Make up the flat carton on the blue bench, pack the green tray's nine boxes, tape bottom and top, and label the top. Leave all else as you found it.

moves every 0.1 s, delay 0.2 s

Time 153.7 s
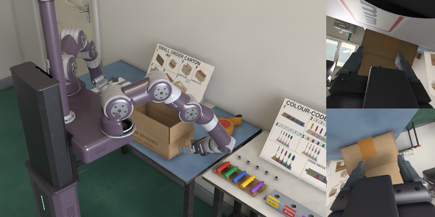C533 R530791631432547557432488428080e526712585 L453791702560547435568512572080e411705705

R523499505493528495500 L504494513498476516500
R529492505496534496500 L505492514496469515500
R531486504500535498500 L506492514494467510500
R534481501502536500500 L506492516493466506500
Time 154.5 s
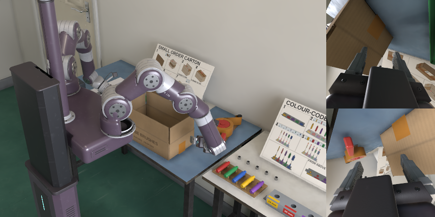C533 R551782632493550587401488499094e521696577 L458786713580556480499536593064e407690701

R540473471507535501500 L504490516490466495500
R538475464506535501500 L504491516489466494500
R537475457505536501500 L503490517489466493500
R533477450504536502500 L502490517490466492500
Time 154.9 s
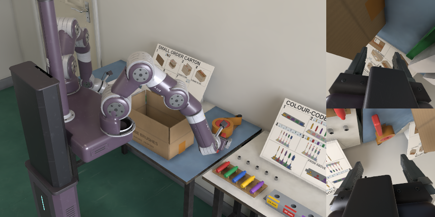C533 R568771621538542583414483548094e514688571 L459782720585551513457552574064e407686697

R529479443503537503500 L502490516490466491500
R523484438502537504500 L502490516490467491500
R516488435500536506500 L501490516491467491500
R507493434499534510500 L500491515491466492500
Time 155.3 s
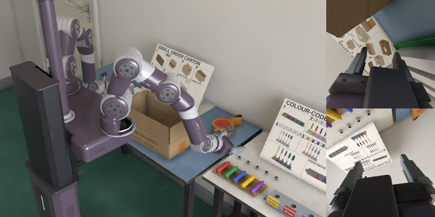C533 R582762598574540554451476584094e507679567 L460778727576547546436568536064e412684692

R499497433498534514500 L500491515490466492500
R487503439498532519500 L499491515488467492500
R476507448499529523500 L499493513486468493500
R466508461502524527500 L500494511482471494500
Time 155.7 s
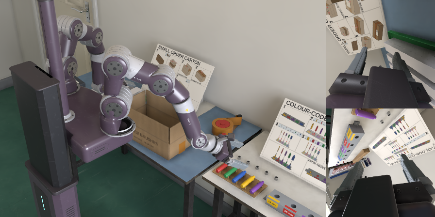C533 R583760570583555514502473596094e501670565 L460775734552549570438578492064e423680685

R461507472505520529500 L501494510478475494500
R465503481506515525500 L503495507478483493500
R472500488505511520500 L504496504480491491500
R475498490504509517500 L504496503481494491500
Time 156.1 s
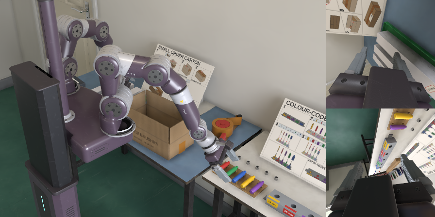C533 R568764556557582494542477588094e497660564 L460773738529565570457574449064e431671681

R477497491504508515500 L502496503483495492500
R482496493504506512500 L500497503488495495500e492495502
R487496496503505510500 L499497502491494498500
R488495497502505508500 L500497501493494499500
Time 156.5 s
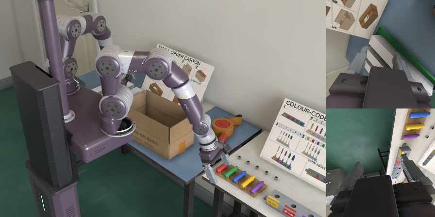C533 R558764552535593494558483579094e499653562 L462772739532578554471562427064e428665684

R489495497502504508500 L500498501493494499500
R489495498502504508500 L500498502493494499500
R488496499502504508500 L500498502493494499500
R486496499502504508500 L500498502493494499500
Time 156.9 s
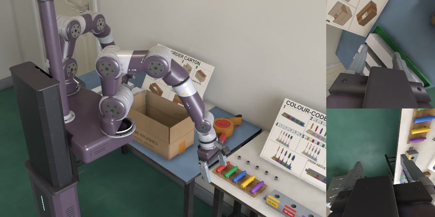C533 R552762551522598497566488574094e499650561 L462772740528584546481552417064e427663684

R482492503504507511500 L499497502489490500500
R477483512508511517500 L499495504483484501500
R473475522514515522500 L500494506479478502500
R475467531522516523500 L500494506477474504500
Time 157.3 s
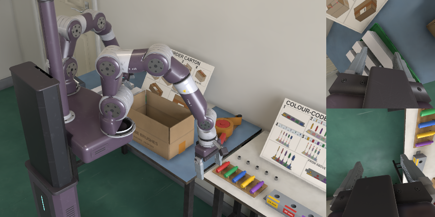C533 R546759553508600500574494567094e499649561 L462771741523590538492541409064e428663686

R482468531524514519500 L500493506478473507500
R491481518515508510500 L500492505479473508500
L499493504482477508500
L499496502490488505500
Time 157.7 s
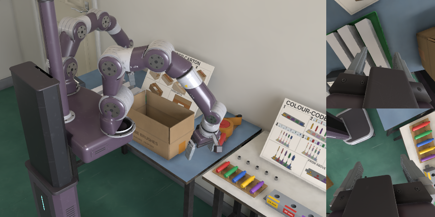C533 R538747565483594530587500549094e500644559 L463768744505600509531507405064e432666694

R499499500
L499499499500500500500
hold
hold
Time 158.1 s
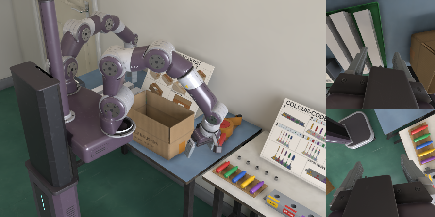C533 R538746565483593531587500549094e500644558 L463767745500600500541500409064e434669697

hold
hold
B501501503
B507504514
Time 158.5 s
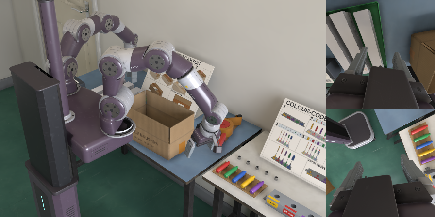C533 R538747565483593531587500549094e500644558 L463767745500600500541500409064e434669697

B515508530
B523512546
B528516557
B531518564
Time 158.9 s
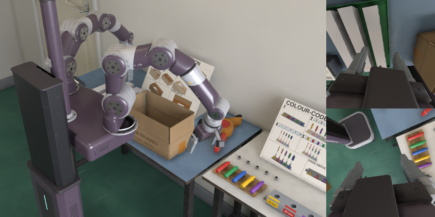C533 R542747580480593530583499556094e505644571 L452766753500600500549500413064e428669704

B531518564
B528516558
B522513546
B514508530
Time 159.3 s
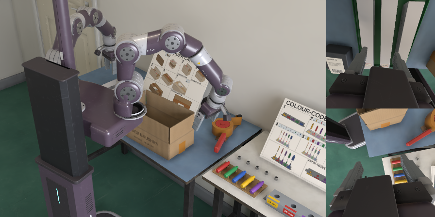C533 R546747615475593526572500569094e510644595 L430767771500600500562500422064e415669715

hold
hold
hold
hold
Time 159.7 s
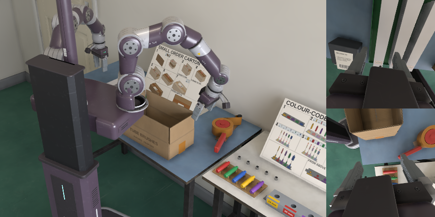C533 R546746629474594524567500574094e512644610 L418767776500600500568500426064e406668721

hold
hold
hold
hold
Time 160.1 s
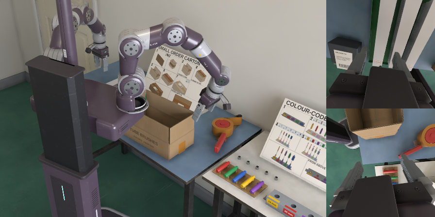C533 R546747629474593524567500574094e512645610 L419767776500600500568500426064e406669721

hold
hold
L499522498500499500500
L499544496
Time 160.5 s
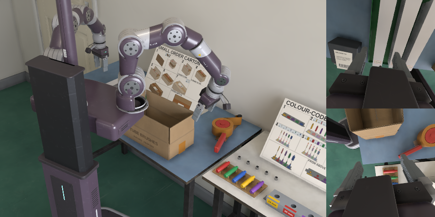C533 R546746628474593524567500574094e512644610 L419767776500600500568500426064e406669721

L499551495500499500500
L499548496501499499500
L499541497501499499500
L499534497
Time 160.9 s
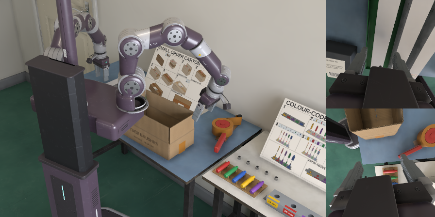C533 R546747629474593524567500574094e512644610 L419784775499600499569500427064e407679724

L500529498
L500527499
L499517500
hold
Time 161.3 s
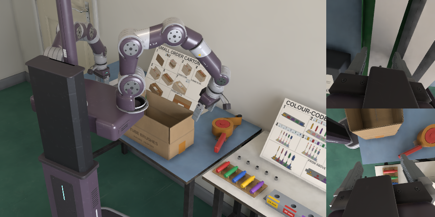C533 R546746628474593524567500574094e512644610 L419800774500600499569499428064e407694726

hold
hold
L500499499500500500497
hold
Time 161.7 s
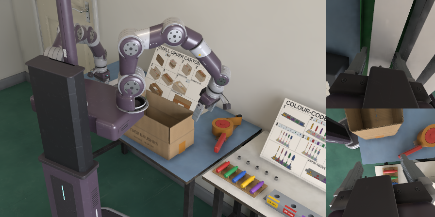C533 R546747628474593524567500574094e512644610 L418802774500600500569500428064e407695727

L500499499500500500497
hold
L499499499500500500497
hold
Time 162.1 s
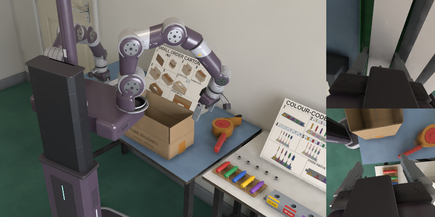C533 R546747628474593524567500574094e512644610 L419802774500600500569500428058e407695727

L499499500500500500497
hold
L500499499501500500497
hold
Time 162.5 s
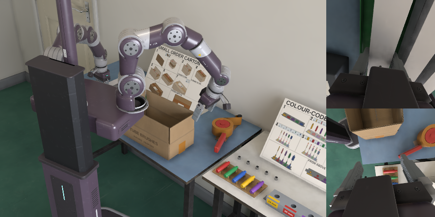C533 R546747628474593524567500574094e512644610 L419802774500600500569500428052e407695727

L499499499500500500497
hold
hold
hold
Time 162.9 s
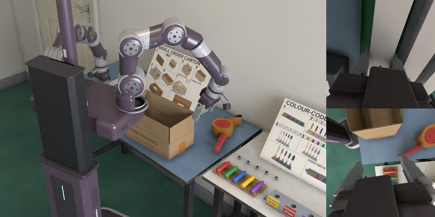C533 R546747628474593524567500574094e512644610 L419802774500600500569500428048e407695726

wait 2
L500488500
L500477500
L500471500
L502469500500501500500
L513460504500508500500
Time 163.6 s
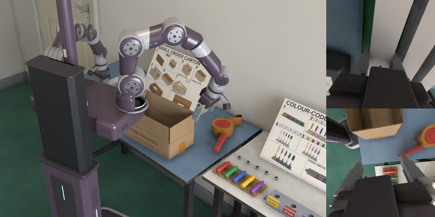C533 R546747629474593524567500574094e512644610 L419797774500600500569500428048e407691726

L527451507499516500500
L539451496499520500500
L545459480500520500500
L548466467500521500500
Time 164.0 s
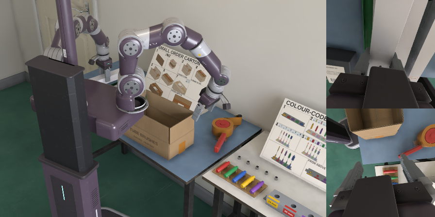C533 R546746628474593524567500574094e512644610 L424781776500600500560500420048e410679724

L547471460499521500500
L545477456499520500500
L543481453499520500500
L543484450499521499500
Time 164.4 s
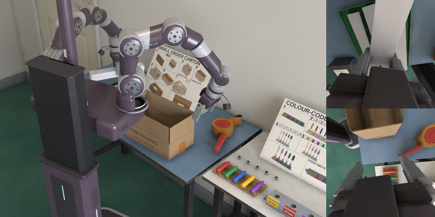C533 R546747628474593524567500574094e512644610 L444766763500600501533501406048e420665715

L542487448499520499500
L541488446499520500500
L538490445499520500500
L537492444499521499500
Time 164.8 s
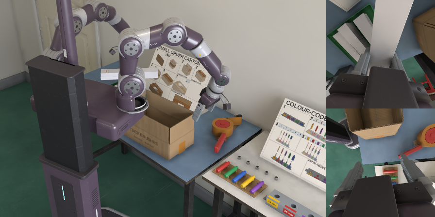C533 R546747628474593524567500574094e512644610 L463759742500600501504501400048e429657702

L536493443499521499500
L534494441499520500500
L532495442499520500500
L531496440499520500500
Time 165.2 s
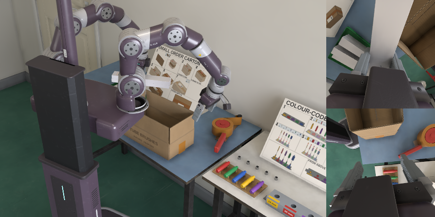C533 R546747628474593524567500574094e512644610 L481755716500600501471501404048e439652685

Re500499500 L530497439499520499500e513504468
L527499438499520499500
L523500441499519500500
L514499463499512500500
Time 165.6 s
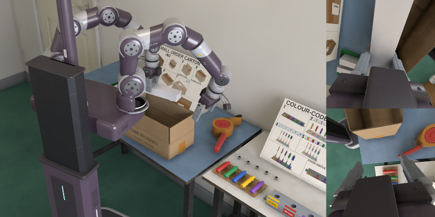C533 R546747628474593524567500574094e512644610 L494754690500600501444501417048e444652671

L504500485
L500499498
L499499500499500499500
hold
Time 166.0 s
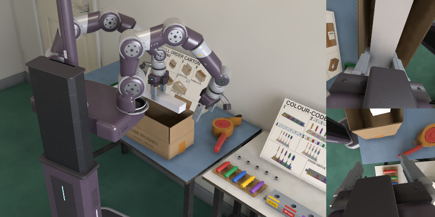C533 R546747628474593524567500574094e512644610 L499754677499600501433500426048e447653666

L499501499
L498511497504501504500
L497521494507501507500
L504523491
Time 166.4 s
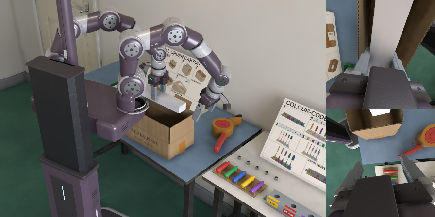C533 R546747628474593524567500574094e512644610 L499755677500600500433500426048e447653666

L510521491501500499500
L508527497500500494500
L503536504500500490500
L501542508501500489500
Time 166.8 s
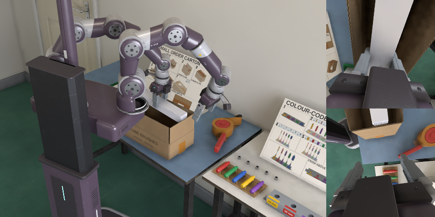C533 R546747628474593524567500574094e512644610 L501764674494600506432501427048e453661663

L501545509503501491500
L502545508504500494500
L503542507503500496500
L503541505503500497500
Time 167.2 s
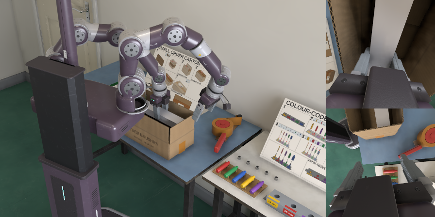C533 R546746628474593524567500574094e512644610 L503782676507599508432511427048e455671665

L502537504502500497500
L500527502
L499517501501500498500
L499507501
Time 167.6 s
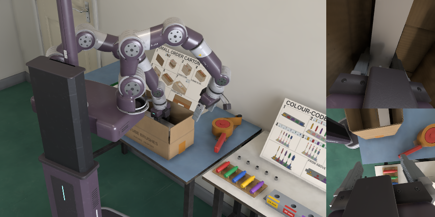C533 R546747628474593524567500574094e512644610 L505800679510599512433516427048e459687666

hold
hold
hold
hold
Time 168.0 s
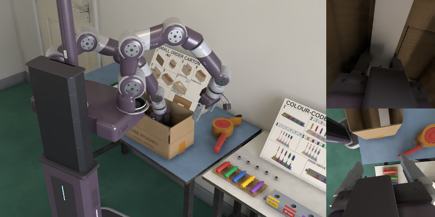C533 R546747628474593524567500574094e512644610 L505805679512598513433517428048e459691666

hold
hold
hold
L499499500500500500507
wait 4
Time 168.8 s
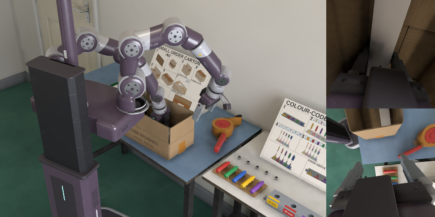C533 R546747628474593524567500574094e512644610 L505805679512598513433517428055e459691666

hold
L497486498
L496471496
L496459495498500502500
L494453495497500504500
L494447495495500505500
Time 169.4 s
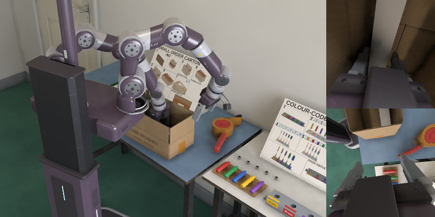C533 R546747628474593524567500574094e512644610 L504797678512599513433517428055e458685665

L494443494494500506500
L493441492493500507500
L490442496493498506500
L477457516495488504500
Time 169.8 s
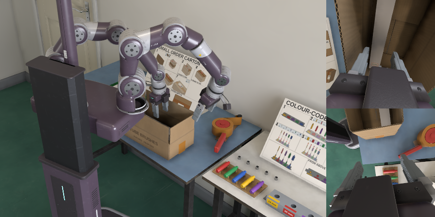C533 R546747628474593524567500574094e512644610 L502774676505600506432508427055e454667665

L463474539498476502500
L455489553499471501500
L453499556499470501500
L453504557500470501500
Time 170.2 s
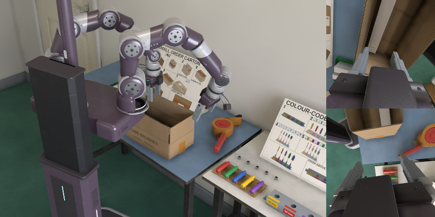C533 R546747628474593524567500574094e512644610 L491758686501600500451501413055e445653670

L452506557501470501500
L452507556501470501500
L452508556501470501500
L451508557501470501500
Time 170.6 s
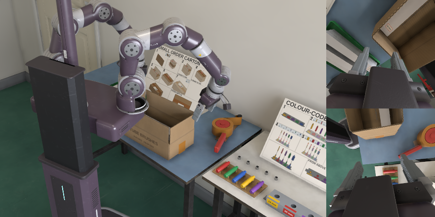C533 R546747628474593524567500574094e512644610 L472760711501600500493500400055e435650684

L452507557501470501500
L452507557501470501500
L453507556501470501500
L452507557501470501500
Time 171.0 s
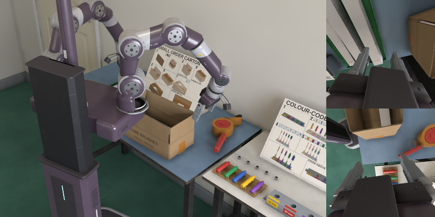C533 R546747628474593524567500574094e512644610 L452764735501600499536499407055e426653698

L455505553501472501500
L470503534501482501500
L488501512
L497499501
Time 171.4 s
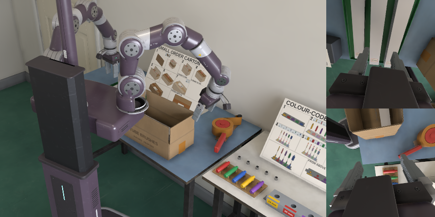C533 R546747628474593524567500574094e512644610 L434767758500600499571499429055e416660712

hold
hold
hold
L499500500
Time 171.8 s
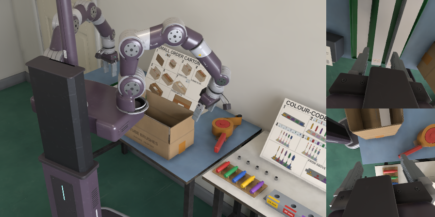C533 R546747628474593524567500574094e512644610 L433767759500600500572500431055e414661714

L499500500
hold
hold
L499522499500499499510
L500544500
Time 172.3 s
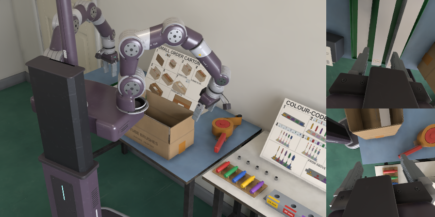C533 R546747628474593524567500574094e512644610 L433767760499600500572500431055e414661714

L500553500
L500548500501500500500
L499540499
L499533499
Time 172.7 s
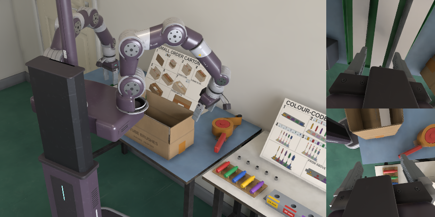C533 R546747629474593524567500574094e512644610 L433785760500600499573499431065e416676719

L499530499
L499527499
L499517499
hold
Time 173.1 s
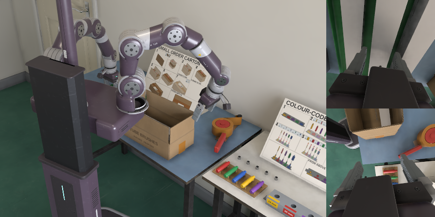C533 R546747628474593524567500574094e512644610 L433798760500600499573500431065e417685721

hold
hold
hold
L499499500500500500497
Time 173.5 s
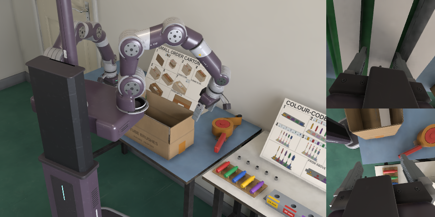C533 R546747628474593524567500574094e512644610 L433802760500600500573500431065e417689722

hold
hold
L499499499500500500497
hold
